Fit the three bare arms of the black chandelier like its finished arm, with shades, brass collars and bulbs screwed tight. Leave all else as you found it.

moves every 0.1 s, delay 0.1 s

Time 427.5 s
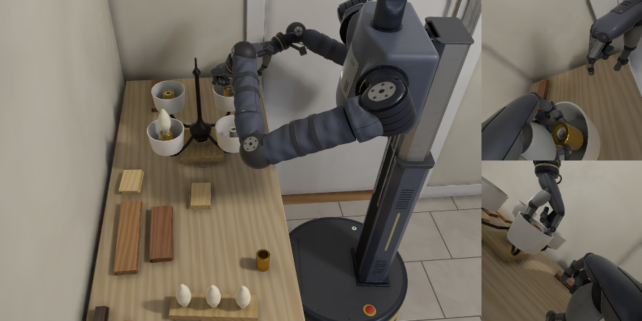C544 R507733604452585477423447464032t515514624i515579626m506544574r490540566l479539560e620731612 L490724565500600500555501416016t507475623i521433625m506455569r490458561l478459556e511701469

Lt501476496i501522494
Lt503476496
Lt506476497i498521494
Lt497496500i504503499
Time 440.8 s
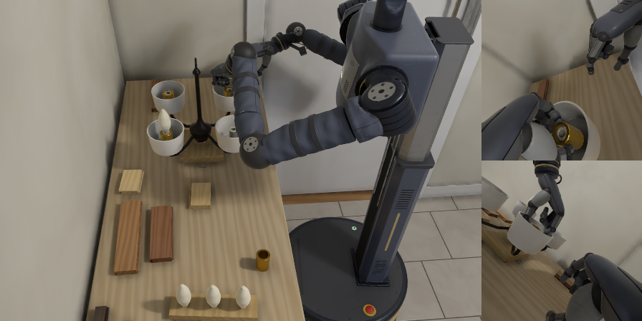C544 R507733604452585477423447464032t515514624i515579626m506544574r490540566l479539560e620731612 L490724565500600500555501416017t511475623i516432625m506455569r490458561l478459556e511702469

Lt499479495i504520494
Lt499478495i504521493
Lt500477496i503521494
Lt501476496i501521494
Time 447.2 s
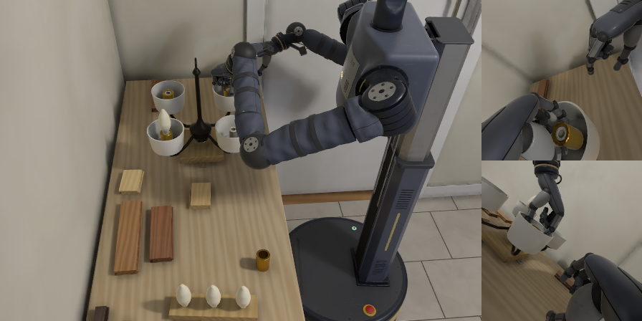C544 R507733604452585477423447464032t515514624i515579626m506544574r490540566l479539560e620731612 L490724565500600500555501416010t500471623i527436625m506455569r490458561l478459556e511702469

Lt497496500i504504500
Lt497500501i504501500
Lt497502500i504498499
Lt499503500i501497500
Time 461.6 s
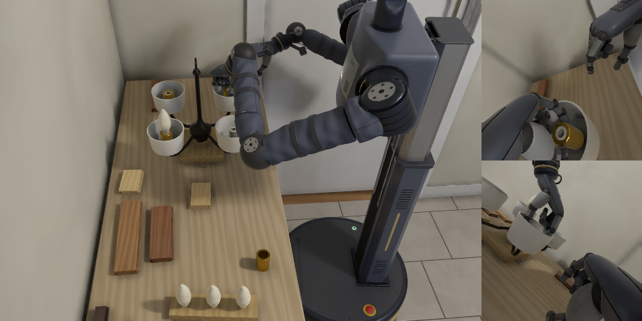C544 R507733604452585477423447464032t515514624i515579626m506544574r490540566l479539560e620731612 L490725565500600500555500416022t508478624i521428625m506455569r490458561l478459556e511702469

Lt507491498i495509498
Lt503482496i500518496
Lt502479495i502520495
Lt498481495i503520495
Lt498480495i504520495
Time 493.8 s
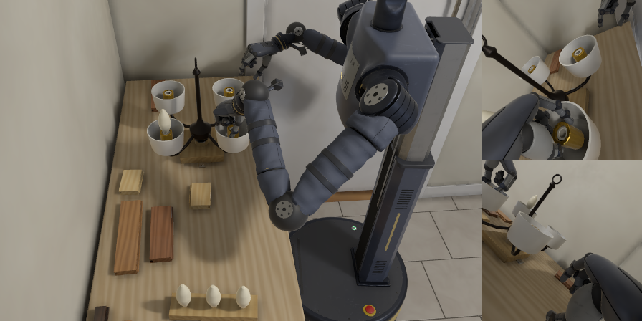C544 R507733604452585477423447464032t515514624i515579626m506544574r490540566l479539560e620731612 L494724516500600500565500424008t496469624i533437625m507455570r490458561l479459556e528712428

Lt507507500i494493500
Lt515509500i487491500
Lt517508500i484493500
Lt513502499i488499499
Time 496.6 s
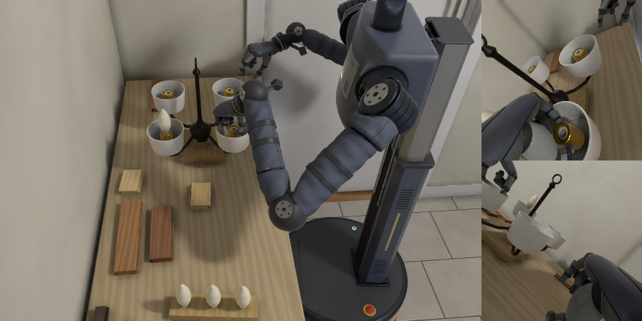C544 R507733604452585477423447464032t515514624i515579626m506544574r490540566l479539560e620731612 L494724516500600500565500424017t514475624i515431625m507455570r490458561l479459556e528712428

Lt497480495
Lt498479495i504521494
Lt499478495i504521494
Lt499476495
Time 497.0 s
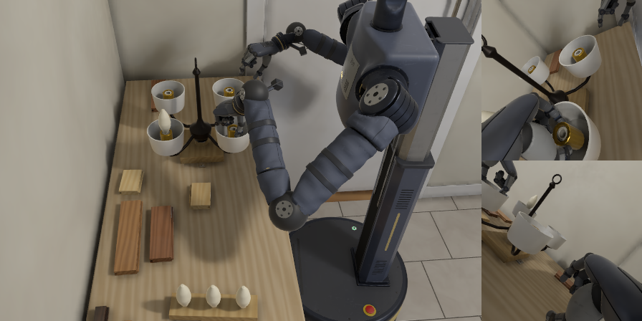C544 R507733604452585477423447464032t515514624i515579626m506544574r490540566l479539560e620731612 L494724516500600500565500424016t508475624i520432625m507455570r490458561l479459556e528713428

Lt501476496i501522494
Lt503476496i499522493
Lt505476496i497522493
Lt497497500i503503499
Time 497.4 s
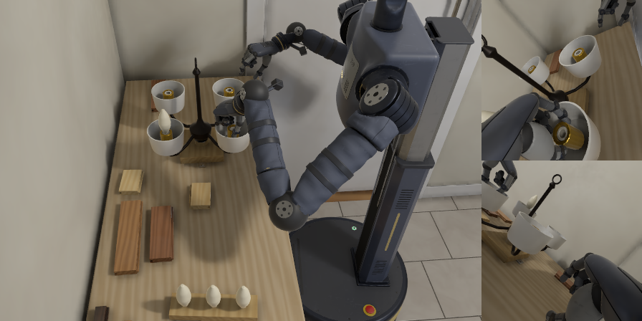C544 R507733604452585477423447464032t515514624i515579626m506544574r490540566l479539560e620731612 L494724516500600500565500424008t500469624i529437625m507455570r490458561l479459556e528713428

Lt496501500i504500500
Li504498500
Lt501505500i499496500
Lt509508500i492492500
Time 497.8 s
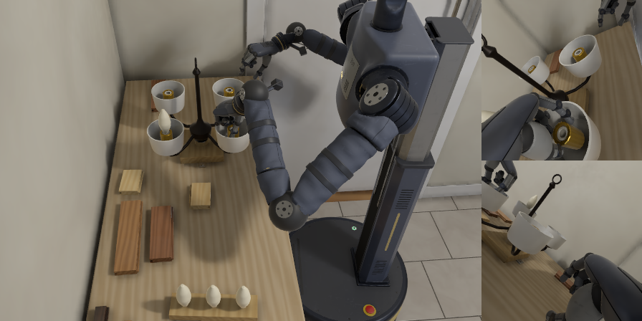C544 R507733604452585477423447464032t515514624i515579626m506544574r490540566l479539560e620731612 L494724516500600500565500424009t495470624i534437625m507455570r490458561l479459556e528713428

Lt515509500i485491500
Lt516507500i484493500
Lt511500499i489501499
Lt506489498i496512498
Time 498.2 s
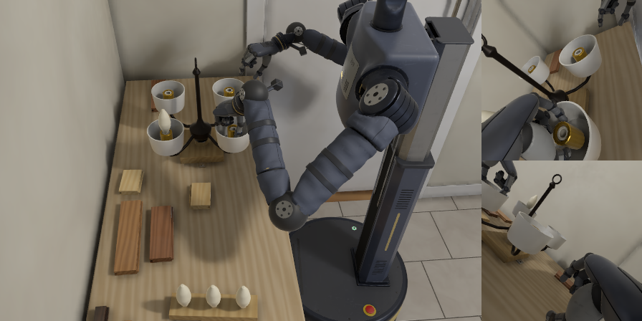C544 R507733604452585477423447464032t515514624i515579626m506544574r490540566l479539560e620731612 L494724516500600500565500424023t512479624i518427625m507455570r490458561l479459556e528712428

Lt503481496i501520496
Lt498480496i503520495
hold
Lt498480495i504520494
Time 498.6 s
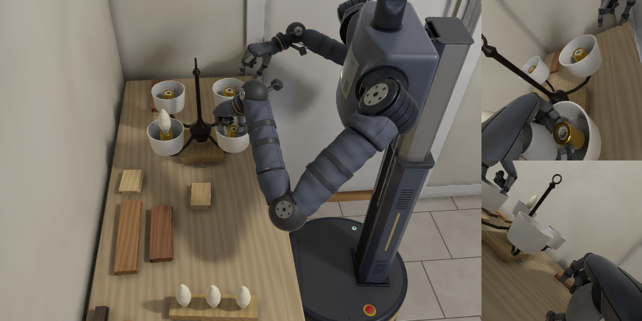C544 R507733604452585477423447464032t515514624i515579626m506544574r490540566l479539560e620731612 L494724516500600500565500424017t513475624i516432625m507455570r490458561l479459556e528712428

Lt498479495i504520494
Lt499478495i504521494
Lt500477495i503521493
Lt502477495i502522493
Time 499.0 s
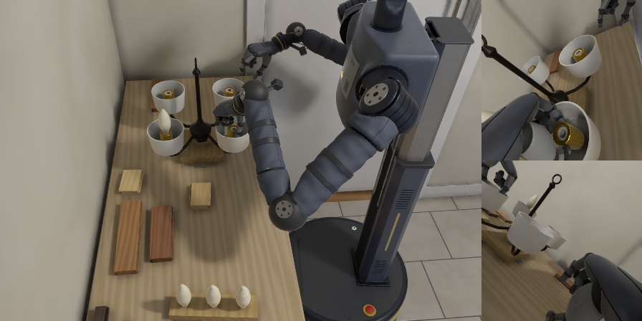C544 R507733604452585477423447464032t515514624i515579626m506544574r490540566l479539560e620731612 L494724516500600500565500424015t506474624i522433625m507455570r490458561l479459556e528713428

Lt503476496
Li497521494
Lt497497500i503503500
Lt496500500i504501500
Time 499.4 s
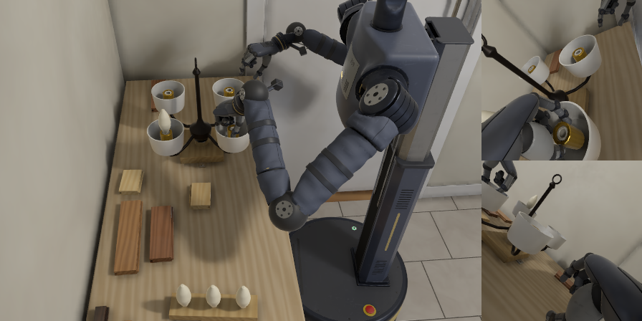C544 R507733604452585477423447464032t515514624i515579626m506544574r490540566l479539560e620731612 L494724516500600500565500424007t499468624i530437625m507455570r490458561l479459556e528712428

Lt496502500i505499499
L500501500t499503500i502497499
Lt505507500i495493500
Lt513509500i487491500
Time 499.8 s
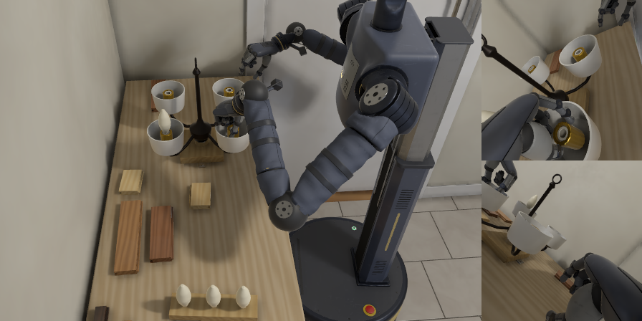C544 R507733604452585477423447464032t515514624i515579626m506544574r490540566l479539560e620731612 L494724516500600500565500424011t496471624i534435625m507455570r490458561l479459556e528713428

Lt517508500i483493500
Lt514503500i487498500
Lt508493499i494507499
Lt504483497i500517497
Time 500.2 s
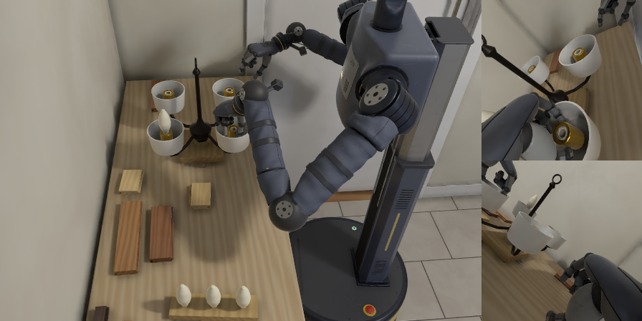C544 R507733604452585477423447464032t515514624i515579626m506544574r490540566l479539560e620731612 L494724516500600500565500424022t514479624i516428625m507455570r490458561l479459556e529713428

Lt502479495i502521495
Lt498480495i503520495
Lt497480495i503520494
Lt497479495i504520494
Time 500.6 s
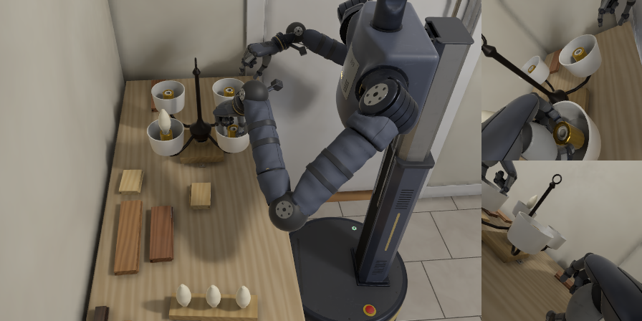C544 R507733604452585477423447464032t515514624i515579626m506544574r490540566l479539560e620731612 L494724516500600500565500424017t513476624i516431625m507455570r490458561l479459556e529713428

Lt499478495i504521494
Lt500477495
Lt501476495i502522493
Lt502476496
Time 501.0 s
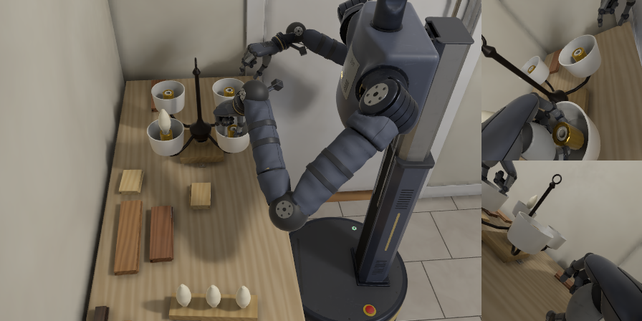C544 R507733604452585477423447464032t515514624i515579626m506544574r490540566l479539560e620731612 L494724516500600500565500424014t505473624i523433625m507455570r490458561l479459556e529713428

Lt504476496i499522493
Lt506477497
Lt497498500i504502500
Lt496502500i505499500
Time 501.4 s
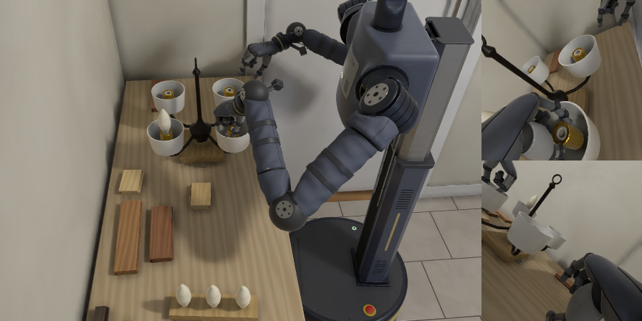C544 R507733604452585477423447464032t515514624i515579626m506544574r490540566l479539560e620731612 L494724516500600500565500424006t498468624i530438625m507455570r490458561l479459556e529713428

Lt497503500i504498500
Lt502506500i498495500
Lt510508500i490492500
Lt516509500i484491500
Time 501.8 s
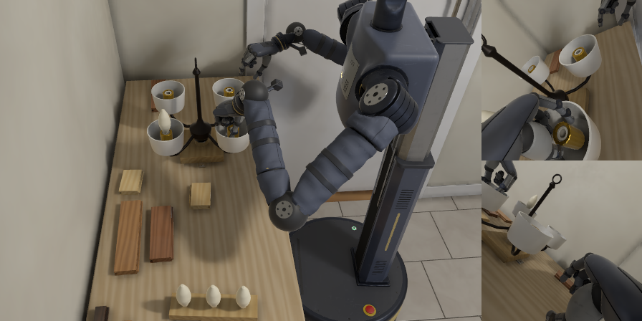C544 R506733604452585477423447464032t515514624i515579626m506544574r490540566l479539560e620731612 L494724516500600500565500424013t497472624i532434625m507455570r490458561l479459556e528713428

Lt516506500i485494500
Lt510498499i491503499
Lt505487498i497514498
Lt502480496i501521496
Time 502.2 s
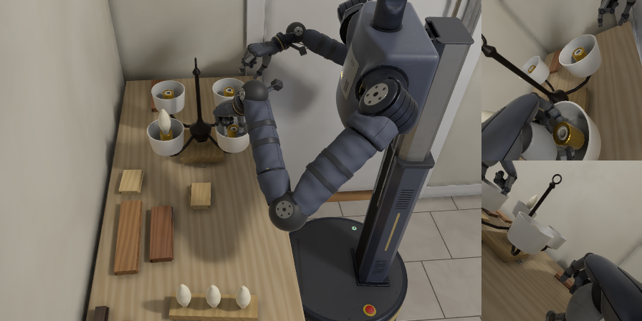C544 R507733604452585477423447464032t515514624i515579626m506544574r490540566l479539560e620731612 L494724516500600500565500424020t514477624i516429625m507455570r490458561l479459556e528713428

Lt498480495i503521495
Lt498480495i504520494
Lt498480495i504520494
Lt498479495i504521493
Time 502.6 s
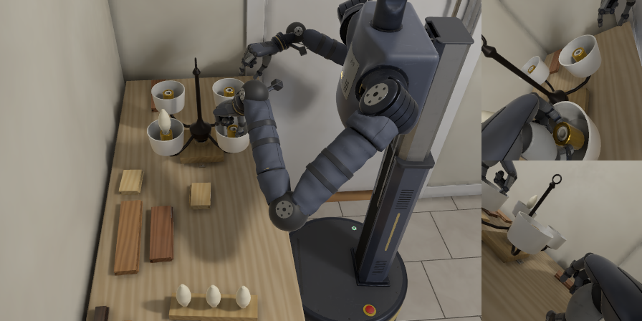C544 R507733604452585477423447464032t515514624i515579626m506544574r490540566l479539560e620731612 L494724516500600500565500424017t512476624i517432625m507455570r490458561l479459556e528713428

Lt499477495i504521493
Lt499476495
Lt501476495i501522493
Lt503476496i499522493
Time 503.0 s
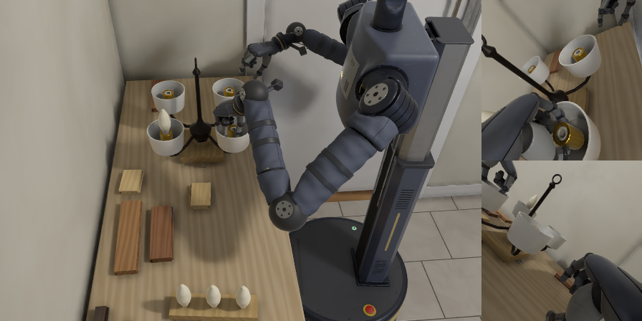C544 R507733604452585477423447464032t515514624i515579626m506544574r490540566l479539560e620731612 L494724516500600500565500424014t504473624i524433625m507455570r490458561l479459556e529713428

Lt506476497i498522494
Lt497497501i504504500
Lt497500500i504500500
Lt497502500i504498500
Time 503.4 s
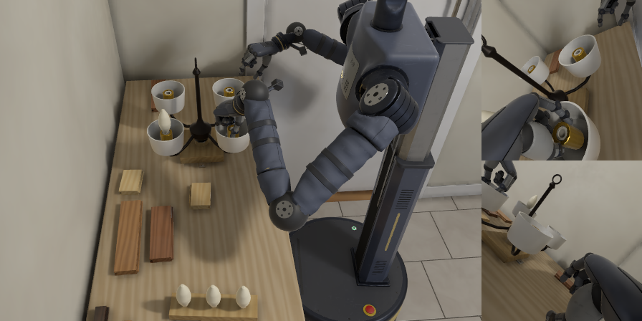C544 R507733604452585477423447464032t515514624i515579626m506544574r490540566l479539560e620731612 L494724516500600500565500424007t497469624i532438626m507455570r490458561l479459556e528713428

Lt500504500i500496500
Lt507508500i494493500
Lt514509500i486491500
Lt517508500i484493500
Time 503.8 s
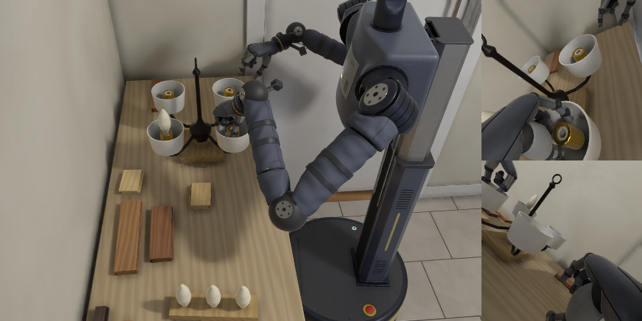C544 R507733604452585477423447464032t515514624i515579626m506544574r490540566l479539560e620731612 L494724516500600500565500424015t500474624i530432625m507455570r490458561l479459556e528713428

Lt512502499i488499499
Lt507491498i495510498
Lt503482496i500519496
Lt502479495i502520495
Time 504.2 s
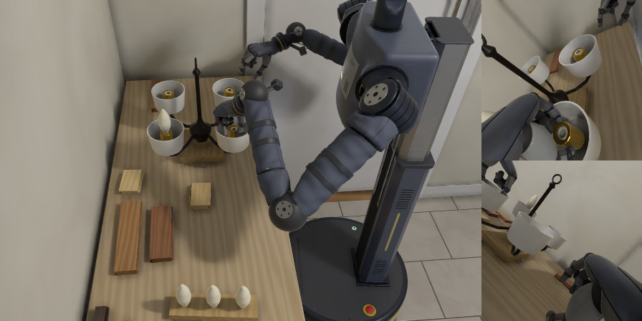C544 R507733604452585477423447464032t515514624i515579626m506544574r490540566l479539560e620731612 L494724516500600500565500424018t514476624i515431625m507455570r490458561l479459556e529713428

Lt498480495i503520494
Li504520494
Lt497479495
Lt498478495i504521494
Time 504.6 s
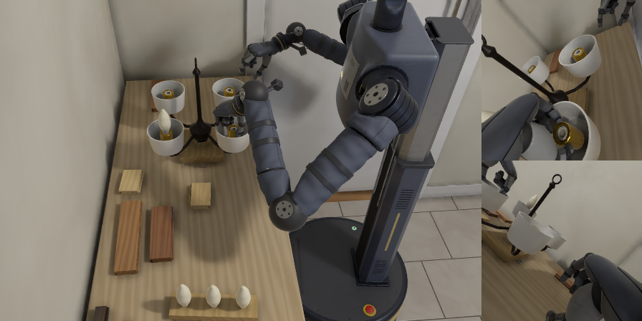C544 R507733604452585477423447464032t515514624i515579626m506544574r490540566l479539560e620731612 L494724516500600500565500424017t511475624i517432625m507455570r490458561l479459556e529713428

Lt499477495i504521493
Lt500476496i503522494
Lt502476496i500522493
Lt504476497i497522494
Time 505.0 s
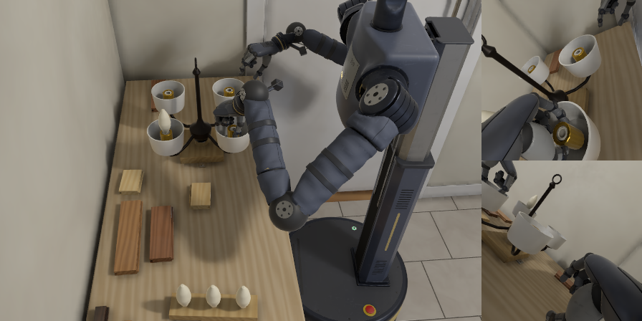C544 R507733604452585477423447464032t515514624i515579626m506544574r490540566l479539560e620731612 L494724516500600500565500424012t502472624i527435625m507455570r490458561l479459556e528713428

Li495521493
Lt497499500i503502500
Lt496503500i504498500
Lt498504500i502497500
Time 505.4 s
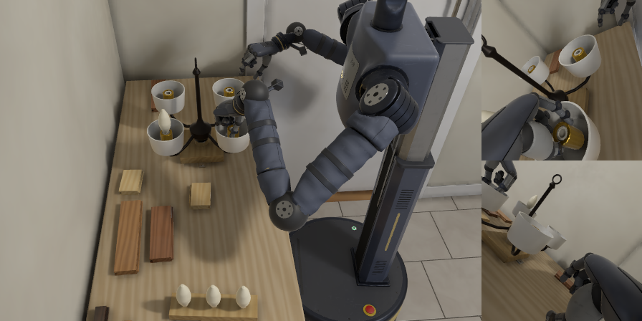C544 R507733604452585477423447464032t515514624i515579626m506544574r490540566l479539560e620731612 L494724516500600500565500424006t496468624i532438625m507455570r490458561l479459556e528713428

Lt504507500i497494500
Lt512509500i489491500
Lt517509500i484492500
Lt515504500i486496500
